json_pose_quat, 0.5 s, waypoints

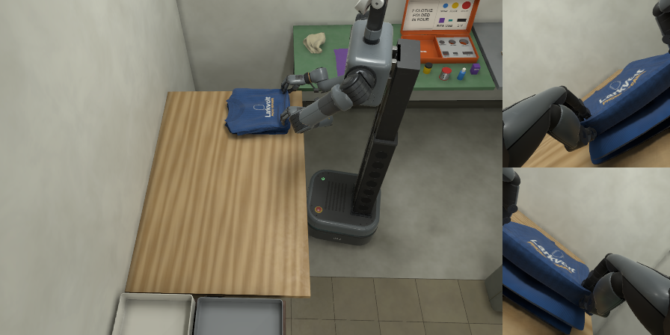R 433 -237 77, 53 10 -84, 83 16 54, 3, tips 12 32 124, 24 50 125, 6 52 126, -13 50 122. L 392 -28 76, 52 11 -85, -83 -17 -53, 12, tips 18 -31 123, 25 -59 125, 6 -60 124, -14 -58 121. Base. Camera 167 1461 1758, 16 -56 -81, -97 -22 -5
{"right": {"position": [0.433, -0.237, 0.077], "rotation": [0.180, 0.612, 0.740, 0.214], "gripper": 0.003, "thumb": [0.012, 0.032, 0.124], "index": [0.024, 0.050, 0.125], "middle": [0.006, 0.052, 0.126], "ring": [-0.013, 0.050, 0.122]}, "left": {"position": [0.392, -0.028, 0.076], "rotation": [0.213, -0.744, 0.609, -0.172], "gripper": 0.012, "thumb": [0.018, -0.031, 0.123], "index": [0.025, -0.059, 0.125], "middle": [0.006, -0.060, 0.124], "ring": [-0.014, -0.058, 0.121]}, "base": [0.000, 0.000, 0.000]}

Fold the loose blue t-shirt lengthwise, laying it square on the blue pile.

{"right": {"position": [0.433, -0.238, 0.077], "gripper": 0.000, "thumb": [0.021, 0.063, 0.111], "index": [0.022, 0.031, 0.116], "middle": [0.006, 0.040, 0.120], "ring": [-0.012, 0.048, 0.121]}, "left": {"position": [0.395, -0.029, 0.078], "rotation": [0.210, -0.743, 0.610, -0.177], "gripper": 0.032, "thumb": [0.016, -0.022, 0.123], "index": [0.025, -0.071, 0.125], "middle": [0.006, -0.071, 0.124], "ring": [-0.015, -0.071, 0.121]}}
